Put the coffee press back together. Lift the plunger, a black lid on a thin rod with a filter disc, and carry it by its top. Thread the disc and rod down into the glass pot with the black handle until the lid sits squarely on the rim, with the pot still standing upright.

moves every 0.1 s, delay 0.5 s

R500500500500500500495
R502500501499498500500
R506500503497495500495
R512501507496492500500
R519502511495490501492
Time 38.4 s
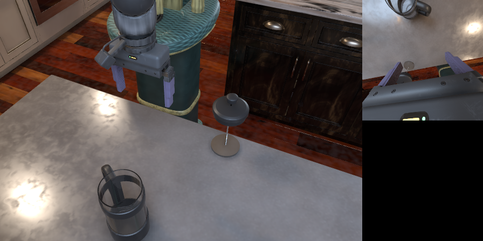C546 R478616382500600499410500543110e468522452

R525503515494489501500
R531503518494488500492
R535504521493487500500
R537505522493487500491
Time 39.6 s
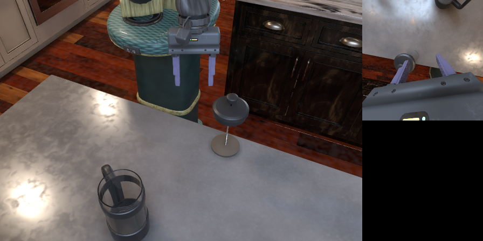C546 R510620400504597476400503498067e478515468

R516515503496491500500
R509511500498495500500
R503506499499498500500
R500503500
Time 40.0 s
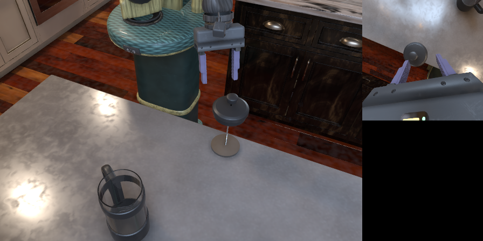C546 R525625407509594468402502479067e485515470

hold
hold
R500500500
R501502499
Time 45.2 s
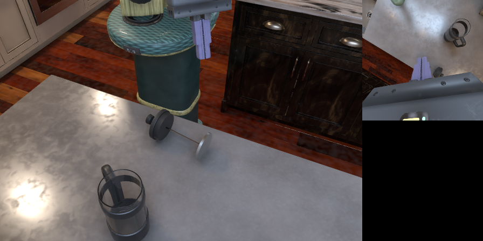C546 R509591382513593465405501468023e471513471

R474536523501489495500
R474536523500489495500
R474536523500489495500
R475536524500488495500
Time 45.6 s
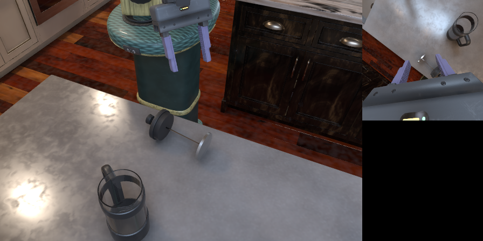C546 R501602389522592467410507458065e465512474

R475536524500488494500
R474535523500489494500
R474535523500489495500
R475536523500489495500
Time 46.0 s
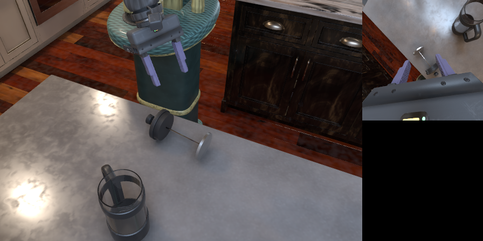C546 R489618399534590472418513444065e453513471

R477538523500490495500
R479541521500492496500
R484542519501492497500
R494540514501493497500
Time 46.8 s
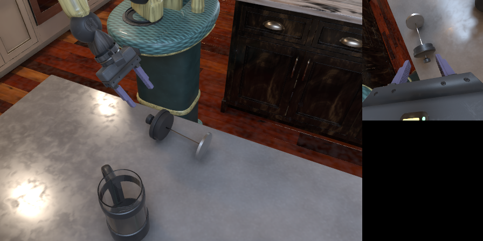C546 R468652419554583485442524422065e409539459

hold
hold
hold
R502502499
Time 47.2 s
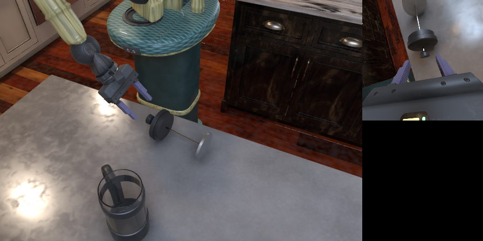C546 R469665422557581490448526418065e402552452

R503506499500500500495
R505511498
R506514498500500500488
R508516498
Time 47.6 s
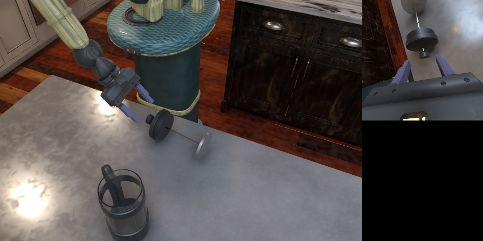C546 R470666422557582490448526419065e402552452

R509515498500500500495
R508511499
R505507499
R503503500
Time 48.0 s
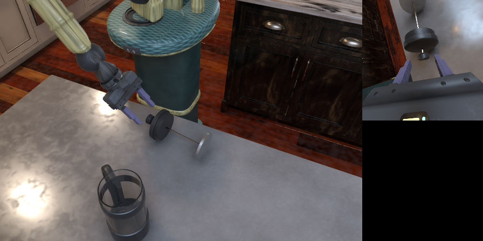C546 R472671421557581490448526419050e401557448

R501501500
hold
R500500500500500500460
R500499500500500500460
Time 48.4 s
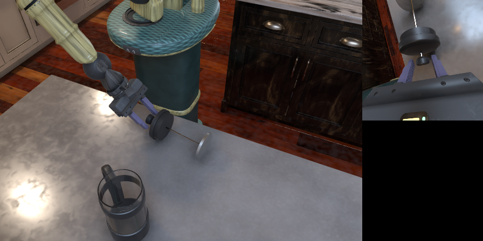C546 R475676421557581490448526419045e401563444

R500499500500500500468
hold
hold
hold
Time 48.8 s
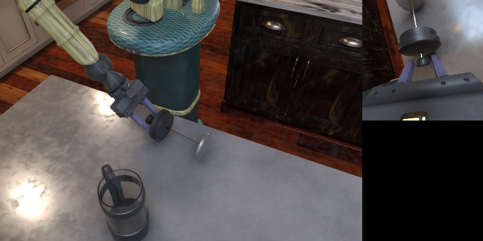C546 R475676421557581490448526419043e401564443

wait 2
R500494501500496502500
R499488501502491504500
R499479502505488510500
R499471502507487516500
R499465502508487520500e590438503
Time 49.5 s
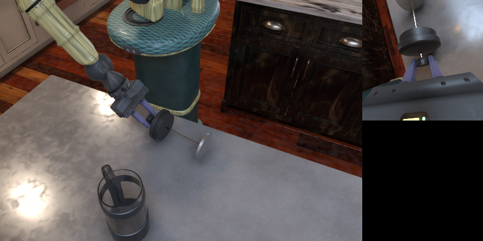C546 R475676420557582490448526419030e401563443

R498462502508487522500e582450513
R496460502507486524500e571460520
R496457501506484526500e563468525
R496454500504482528500
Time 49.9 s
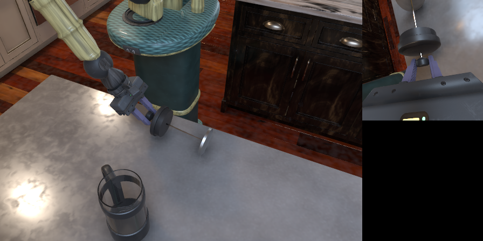C546 R474670421549587501457525413030e424544440

R495453500502480528500
R495452499500480527500
R495453498498479526500
R496453496496478524500
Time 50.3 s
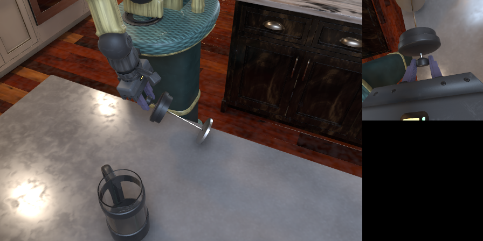C546 R474653422516597518467522408030e455526448

R497453494495477522500
R497453490493477521500
R497454484491477521500
R497457478490476520500
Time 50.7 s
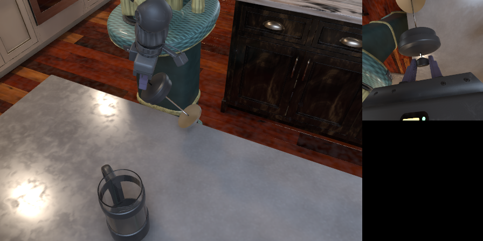C546 R472633421471594518488515402030e472518461

R497461472488476519500
R497466466489476514500
R498472462494476507500
R498478459498477502500
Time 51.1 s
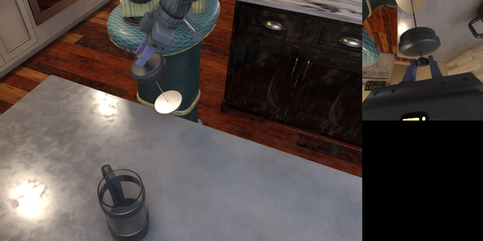C546 R471612418440579494518507402030e477513473

R498483456499477500500
R498488454500477500500
R498492454500477500500
R498495453500478499500
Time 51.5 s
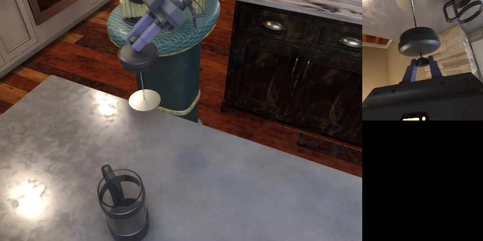C546 R470596405431560460550500414030e476511479

R498498453500479499500
R497500453500480499500
R498501453500480499500
R497502454500481499500
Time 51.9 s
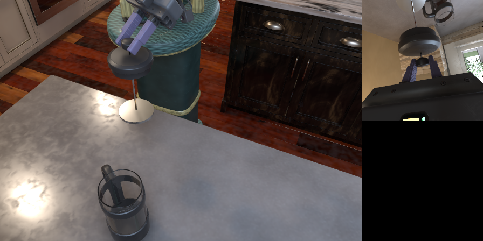C546 R469589386447559438576501435030e472510480

R497502454500483500500
R497502456500485500500
R498502460500486499500
R498501468500486499500
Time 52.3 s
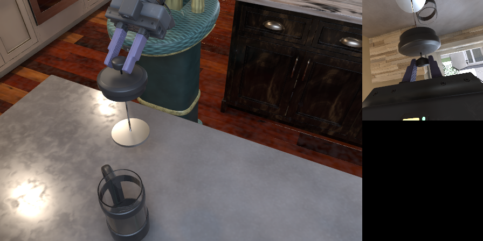C546 R468589366469559425592500462030e469513472

R498499478499488499500
R499498487499491499500
hold
R500498500
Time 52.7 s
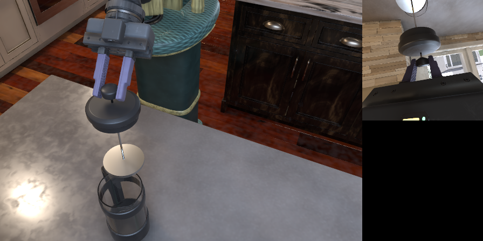C546 R467590346487559420599501485030e465518460

hold
R501500499
hold
hold
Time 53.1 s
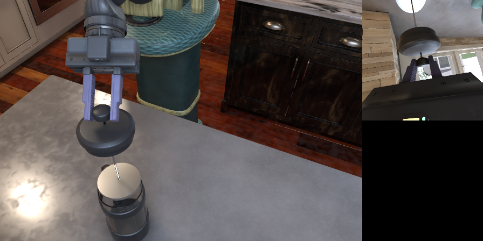C546 R466590338500559419600500500030e457521455

hold
hold
R498499502
hold
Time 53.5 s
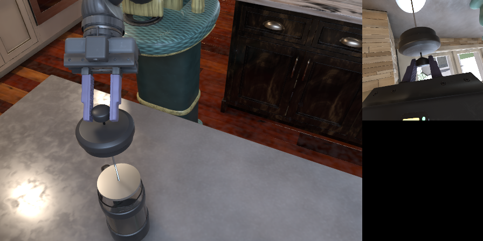C546 R466590338501559419600500501030e456521455

R499499501
hold
hold
R500502501
R500504501501500501500
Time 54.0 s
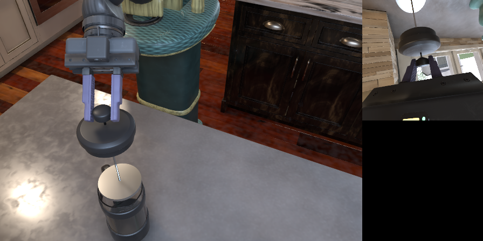C546 R466589338501559419600500501030e456521455

R500506500
R499507500
R501508500501500500500
R501508501
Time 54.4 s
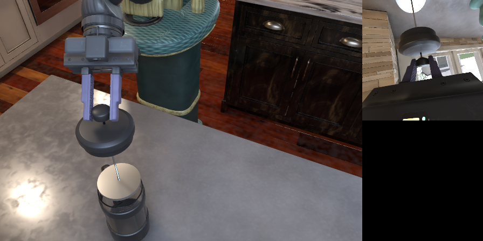C546 R466590338501559419600500501030e457521455

R499511500e521501496
R500511500e534502496
R501511501e538504496
R500511502e533505495
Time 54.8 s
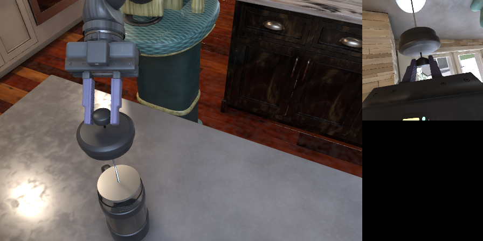C546 R466593338500560420600501501030e458521454

R499515501e529508492
R498524500e530513487
R500531500
R500534500
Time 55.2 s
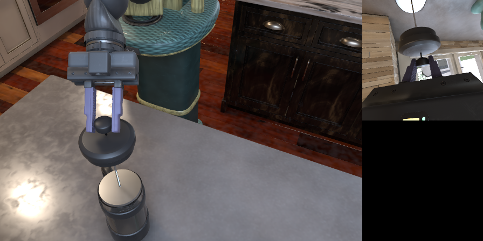C546 R466597338500560420600501501030e470522452

R499534500
R499534501
R500531501
R500526501
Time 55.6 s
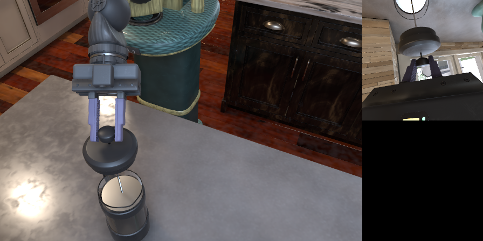C546 R466606338500560420600501501030e483528447

R500520501
R499515501
R500512501
R500510501
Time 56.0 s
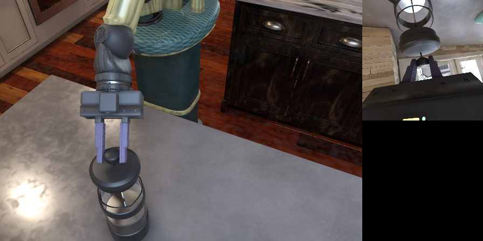C546 R466621338500560420600501501030e492537439

R500508500
R500506500
R500504501
R500502501
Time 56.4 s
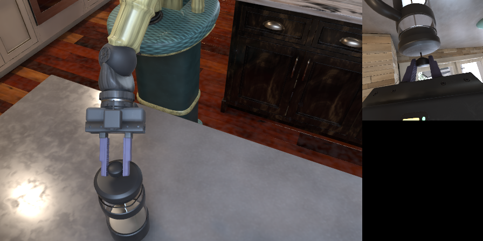C546 R466630338500560420600501501030e495542435

hold
hold
hold
R500501501500500500510
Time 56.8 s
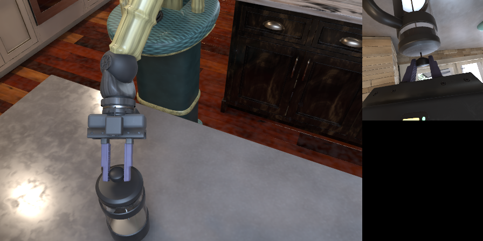C546 R466633338500560420600501501030e496544434

R500500501500500500522
hold
R500498501500500500518
R500496503
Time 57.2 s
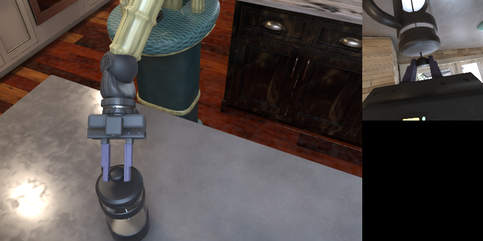C546 R466633338500560420600501501030e496545434

R500492506
R500486510
R500479514
R500473519
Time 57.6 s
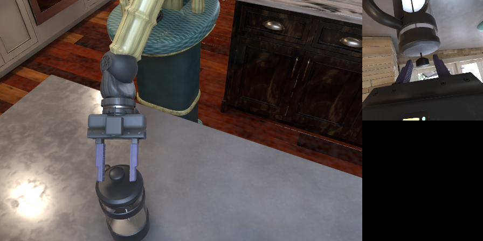C546 R466633338500560420600501501071e496544434

R500469521
R500471520
R500477517
R500484511
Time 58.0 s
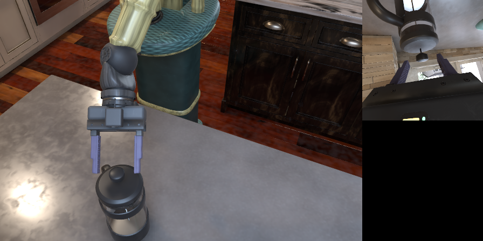C546 R466628341500560420600501501070e496541437

R500489506
R500495503
hold
hold
